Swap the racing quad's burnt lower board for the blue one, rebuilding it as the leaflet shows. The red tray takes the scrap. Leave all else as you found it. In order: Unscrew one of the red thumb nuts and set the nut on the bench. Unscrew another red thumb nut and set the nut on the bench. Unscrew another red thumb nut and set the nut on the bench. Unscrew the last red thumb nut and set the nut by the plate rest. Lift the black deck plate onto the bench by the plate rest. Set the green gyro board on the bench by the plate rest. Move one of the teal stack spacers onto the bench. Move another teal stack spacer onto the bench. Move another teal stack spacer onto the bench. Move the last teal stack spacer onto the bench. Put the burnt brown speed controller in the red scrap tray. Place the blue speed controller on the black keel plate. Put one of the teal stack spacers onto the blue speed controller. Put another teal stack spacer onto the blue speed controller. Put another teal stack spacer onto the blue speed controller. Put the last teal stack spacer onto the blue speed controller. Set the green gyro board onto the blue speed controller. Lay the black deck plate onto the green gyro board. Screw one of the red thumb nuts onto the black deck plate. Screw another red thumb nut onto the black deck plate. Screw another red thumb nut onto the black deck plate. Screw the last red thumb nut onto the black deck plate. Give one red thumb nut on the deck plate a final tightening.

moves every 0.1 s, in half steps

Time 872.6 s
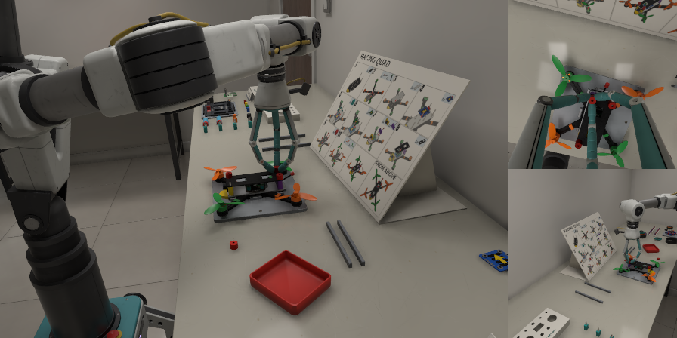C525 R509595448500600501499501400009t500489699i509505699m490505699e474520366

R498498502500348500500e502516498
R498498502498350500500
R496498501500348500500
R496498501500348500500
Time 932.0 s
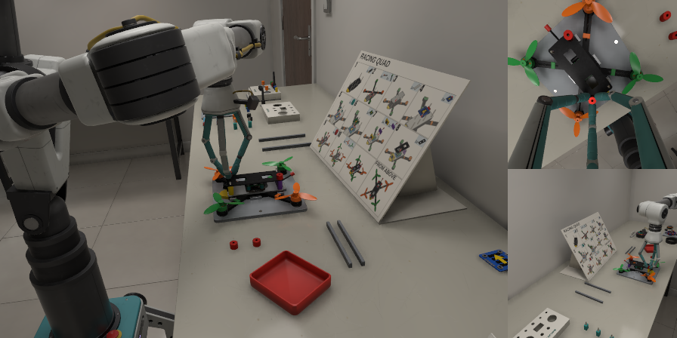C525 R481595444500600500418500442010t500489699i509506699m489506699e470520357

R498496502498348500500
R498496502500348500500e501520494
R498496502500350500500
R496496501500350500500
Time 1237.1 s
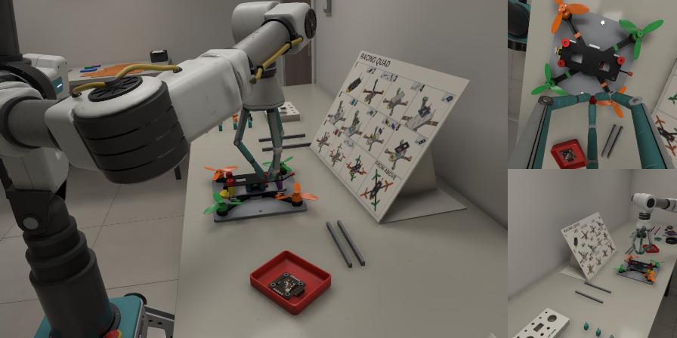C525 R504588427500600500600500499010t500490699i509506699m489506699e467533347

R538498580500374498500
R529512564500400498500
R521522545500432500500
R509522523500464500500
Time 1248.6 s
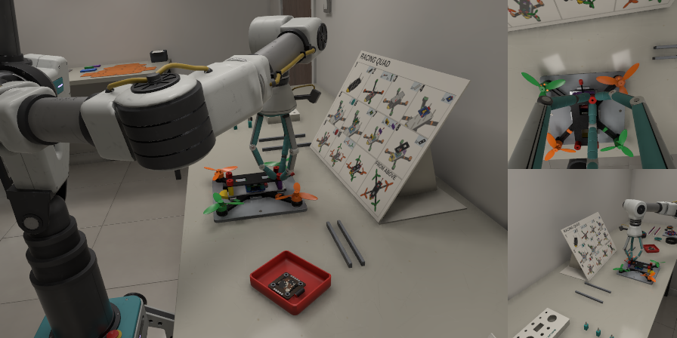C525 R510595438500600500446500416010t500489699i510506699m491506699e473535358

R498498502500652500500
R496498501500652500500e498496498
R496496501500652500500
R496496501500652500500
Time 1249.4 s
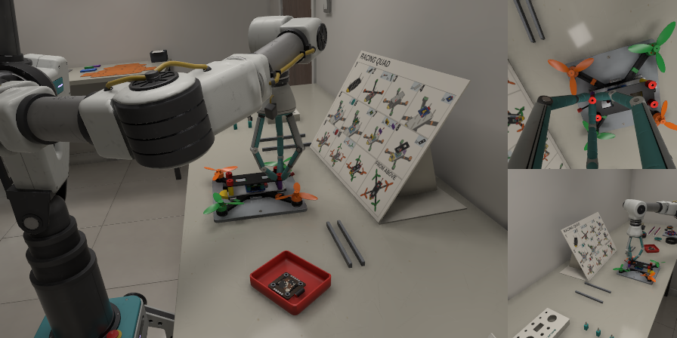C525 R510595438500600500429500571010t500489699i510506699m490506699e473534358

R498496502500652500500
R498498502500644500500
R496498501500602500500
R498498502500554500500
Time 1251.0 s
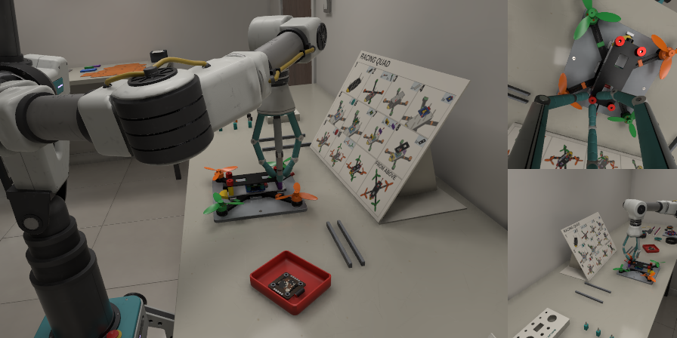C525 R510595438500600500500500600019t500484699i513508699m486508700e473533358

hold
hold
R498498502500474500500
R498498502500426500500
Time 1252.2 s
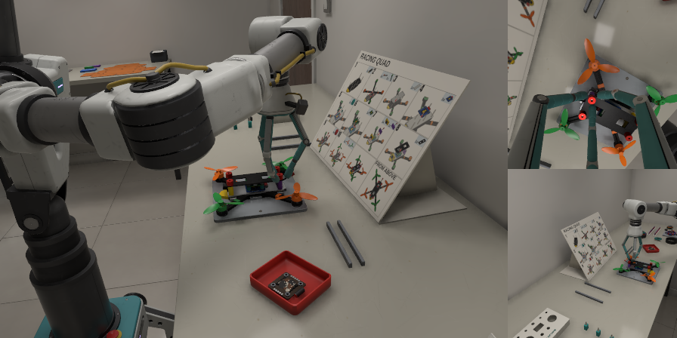C525 R510595438500600500402500480021t500483699i515509699m485508700e473535358

R497496503500350500500e500500500
R498496502498348500500
R498498502498348500500
R498498502500348500500
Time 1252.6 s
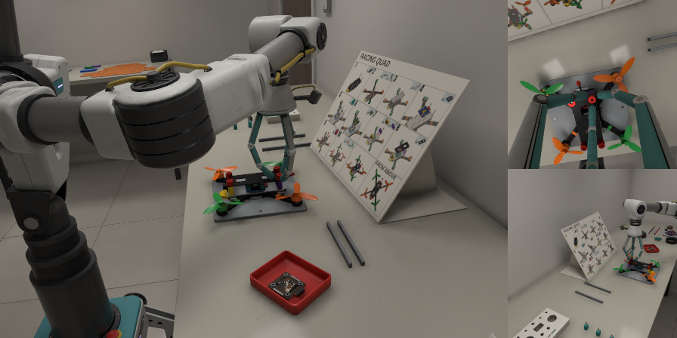C525 R510595438500600499454499411021t500483699i515509699m485508700e473534358

R498498502500348500500
R498496502500350500500
R498496502500350500500
R498498502500350500500e498502498
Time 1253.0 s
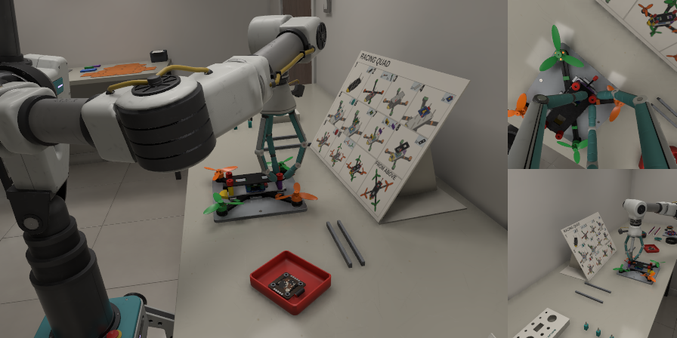C525 R510595438500600500540500408021t500483699i515509699m485508700e473536358

R498498502500348500500
R498498502500348500500
R498498502500348500500
R498498502500348500500
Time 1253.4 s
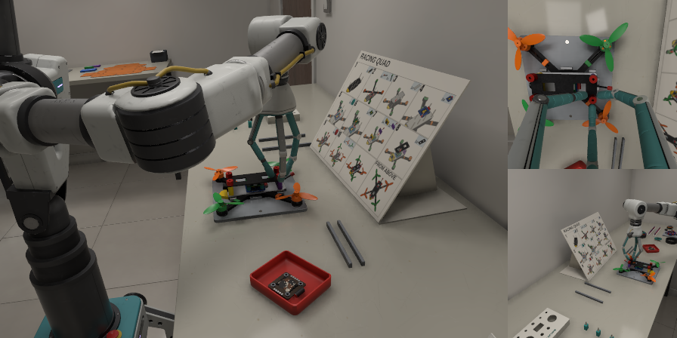C525 R510595438500600500596500473021t500483699i515509699m485508700e473536358

R498498502500350500500
R498496502498350500500
R498498502498376500500e500498500
R500498502498422500500
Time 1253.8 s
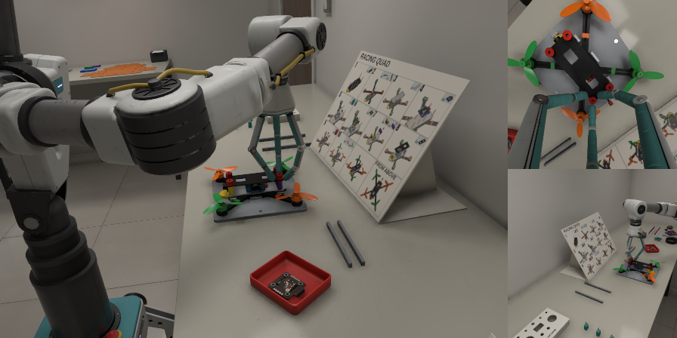C525 R510595438500600500586500552021t500483699i515509699m485508700e473536358

hold
R498496502500490500500
hold
hold
Rt500502500i498499500m503498500
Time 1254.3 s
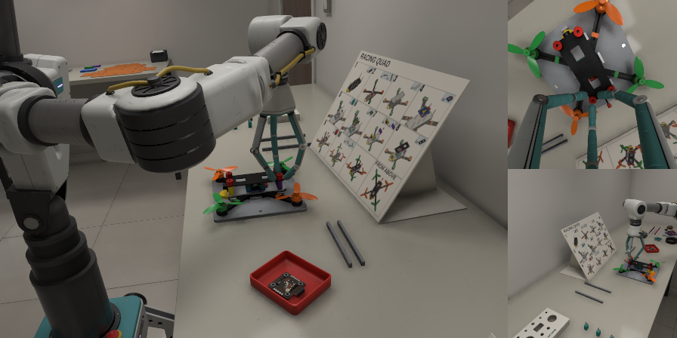C525 R510595438500600500581500559021t500483699i515509699m485508700e473536358

Rt500505500i496498500m505497500
hold
Rt500505500i496498500m505497500
Rt500505500i496498500m501500499
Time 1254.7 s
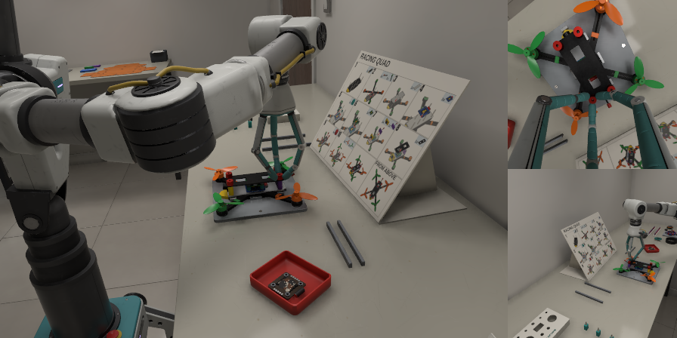C525 R510595438500600500581500559012t500488700i511507700m489506700e473536358

Rt500501500i501500500
Rt500503498i495497498m507496497
Rt500507497i490494496m513492496
R498498502500508500500m512493496
R498498502500550500500
R498498502500596500500
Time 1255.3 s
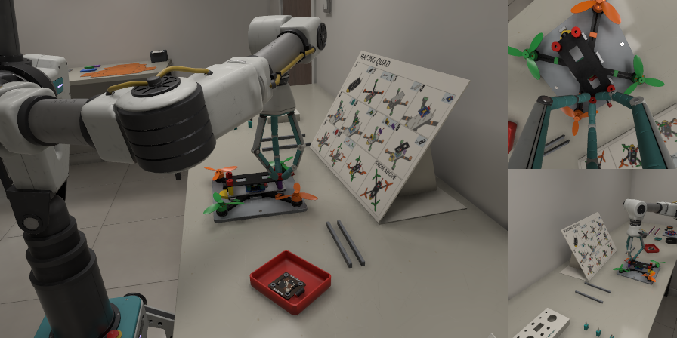C525 R510595438500600500585500552010t500490699i511506699m490505700e473536358

R497498503500632500500
R497498503500646500500m510494496
R497498503500650500500t500508498i488495496m511493496
R498498502500652498500t500509497i486494495m512492495e498496498
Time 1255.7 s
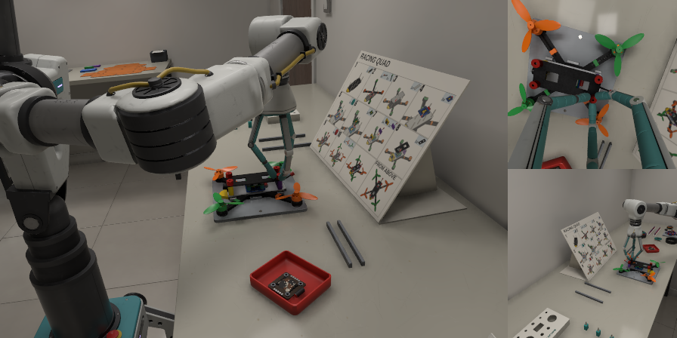C525 R510595438499600500597500475010t500490699i511506699m491506699e473536358

R498498502500652498500t500510496i485493494m514492494
R498498502500652498500
R498498502500652500500
R498498502500652500500i485494494m513492495
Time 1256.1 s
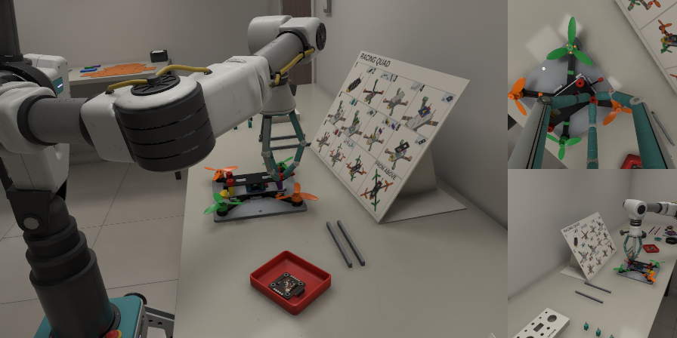C525 R510595438500600500541500409009t500490699i511505699m491506699e473535358

R498498502500650500500e498496498
R498498500500650500500
R498496500500650500500
R498498500500652500500
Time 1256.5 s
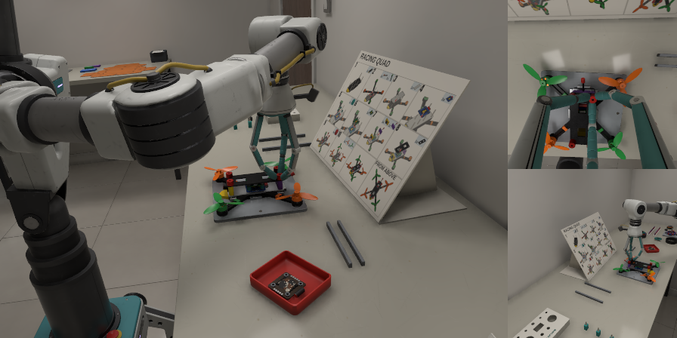C525 R510595438500600500455500411009t500489699i511505699m491505699e473535358

R498498500500652500500
R498498500500652500500
R496498499500652500500e498496498
R496498499498652500500
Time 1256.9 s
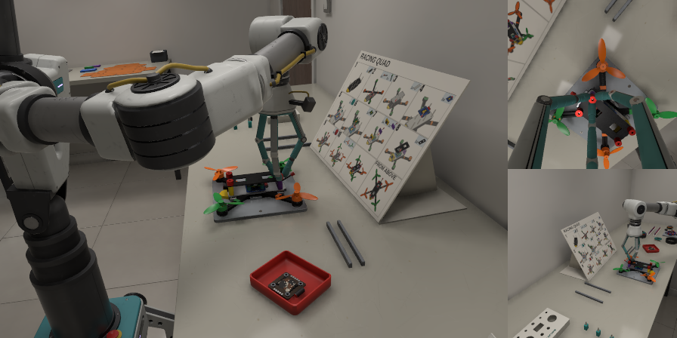C525 R510595438499600500402500479009t500489699i510505699m491505699e473535358

R496496499498652500500
R498496502500650500500
R496498501500650500500
R496498501500652500500
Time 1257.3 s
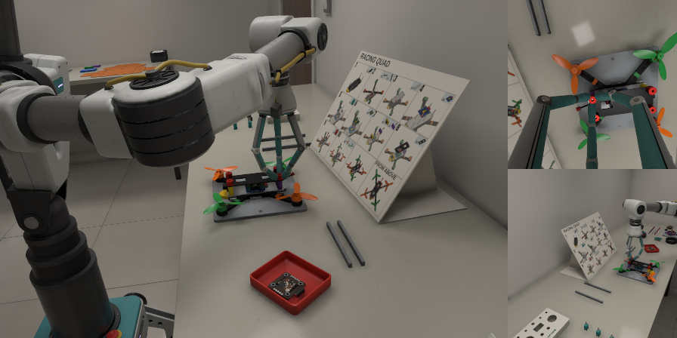C525 R510595438500600500422500562009t500489699i510506699m490505700e473534358

R496498501500652500500e498494498
R496498501500644500500
R496496501500602500500
hold
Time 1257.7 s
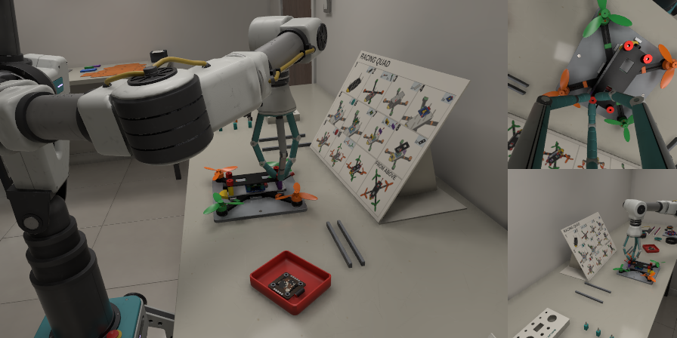C525 R510595438500600500492500600009t500490698i510506699m490505700e473533358

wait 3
Rt500507498i489495496m511495496
Rt500502499i496498499m504498499
Rt500499500i501500500m499500500
Rt500499500i501501500m499500500
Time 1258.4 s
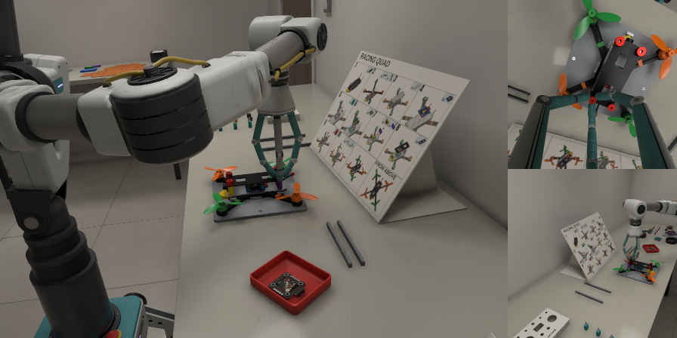C525 R510595438500600500500500600013t500488699i511507699m488506700e473533358

Rt500498500i502501500m499501500
Rt500498500i502501500m499501500
Rt500497500i502501500m498501500
Rt500499500
Rt500499500m498502499
Rt500499500i501501500
R498498502498492500500
R498498502498452500500t500498500
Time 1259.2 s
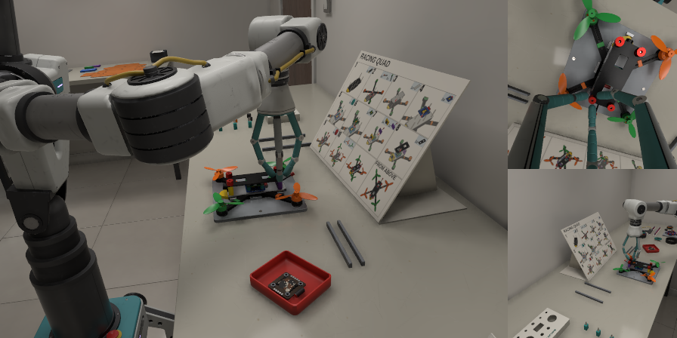C525 R510595438500600500499500600020t500484699i514508699m485508699e473533358

R498498502500404500500i501500500
R498498502500368500500
R498498502500354500500
R498498502500350500500
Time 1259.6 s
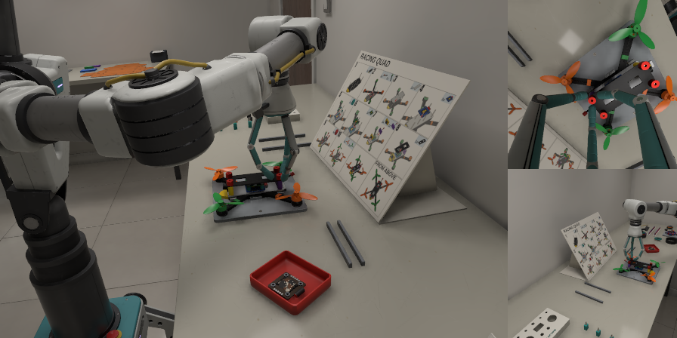C525 R510595438500600500439500579022t500483699i515508699m485508699e473534358

R500498502500350500500
R500496502500348500500e500498500
R500496502500348498500
R498496502500348498500
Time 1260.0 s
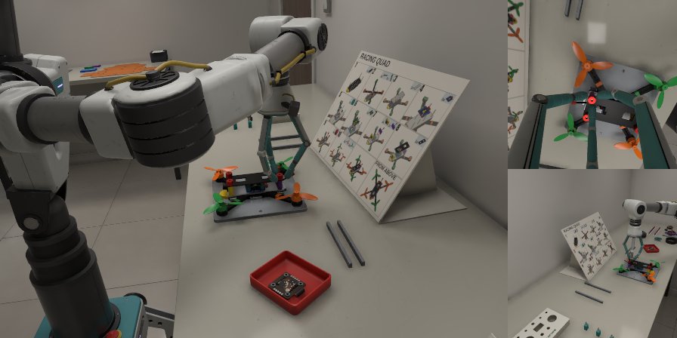C525 R510595438499600500400499502022t500483699i515508699m485508699e473534358

R498498502500350500500
R498498502498350500500
R497498503498350500500
R498498502500348500500
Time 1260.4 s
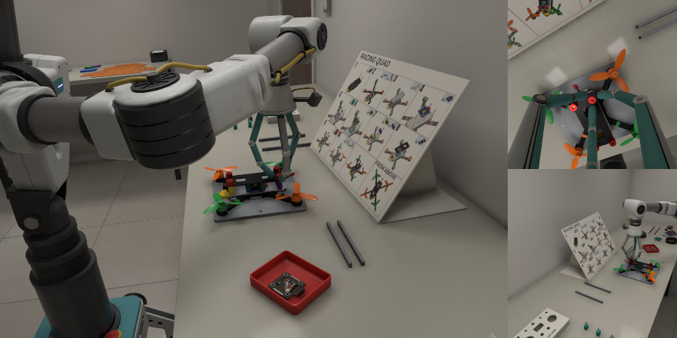C525 R510595438500600500435500424022t500483699i515508699m485508699e473535358

R498498502500348500500
R498498502500348500500
R498498502500350500500e498500498
R498498502500350500500
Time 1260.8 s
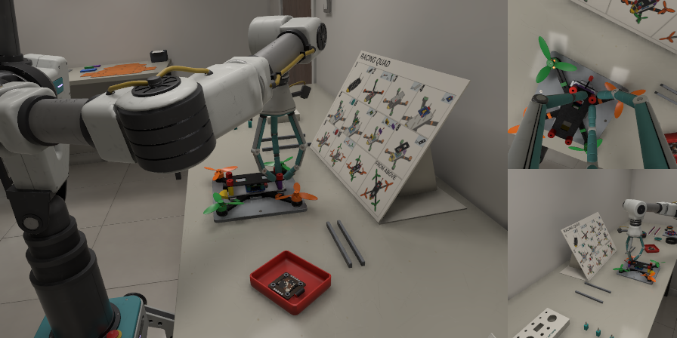C525 R510595438500600500519500402022t500483699i515508699m485508699e473536358

R498496502500348500500
R498498502500348500500
R498498502500348500500
R498498502498350500500
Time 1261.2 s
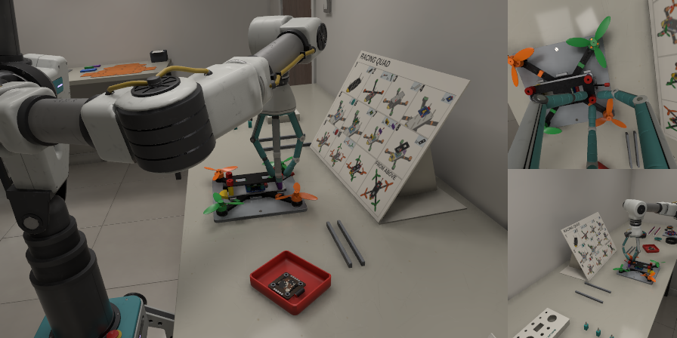C525 R510595438500600500588500453022t500483699i515508699m485508699e473536358

R498496502498350500500
R498496502498348500500
R498498502500356500500e499500496
R498498502500398500500
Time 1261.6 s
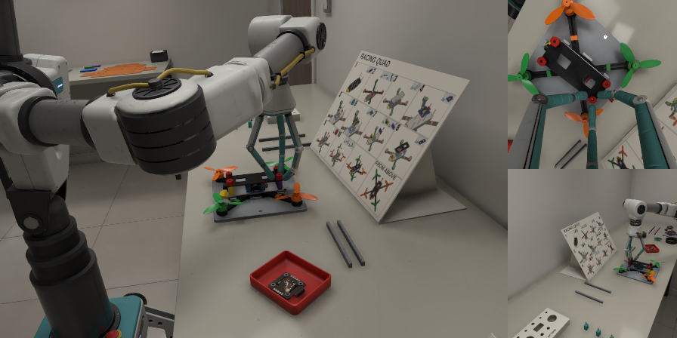C525 R510595438500600500593500538022t500483699i515508699m485508699e473536358

R498498502500446500500
hold
hold
hold
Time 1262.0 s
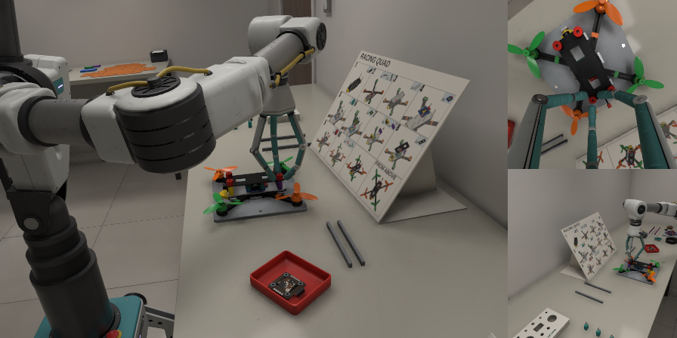C525 R510595438500600500581500559022t500483699i515508699m485508699e473536358

hold
Rt500503500i496498500m504498500
hold
Rt500503501i496498500m504498500
Rt500503501i496498500m504498500
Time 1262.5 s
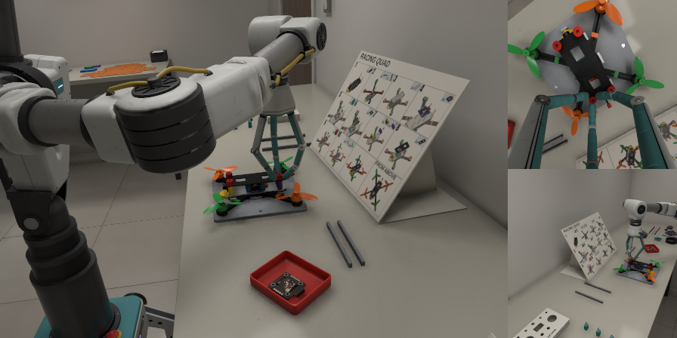C525 R510595438500600500581500559014t500486699i511506699m488506699e473536358

Rt500504500i496498500m504498500
Rt500505500i501500500m500501500
Rt500502499i498499499m503499499
Rt500506497i491495496m509495496
Rt500510496i484491494m515491494
Rt500513495i482490492m518490492
R498496502500526500500t500512496
